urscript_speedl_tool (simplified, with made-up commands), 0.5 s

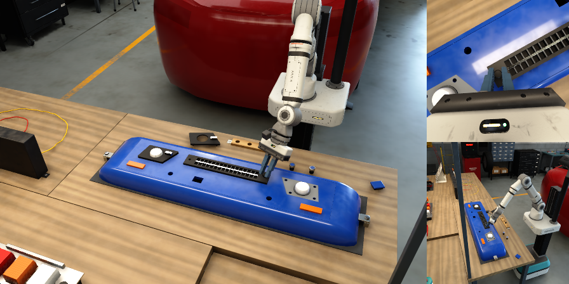R 165 954 1026, -37 85 -37, -70 0 71, 15. Base. Camera 1060, -1 62 79, 100 2 0

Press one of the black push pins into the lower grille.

speedl(in_tool([-0.016, 0.000, 0.024, 0.00, 0.00, 0.00]), a=5)
rq_move(239)
set_base([0.000, 0.000, 0.000])
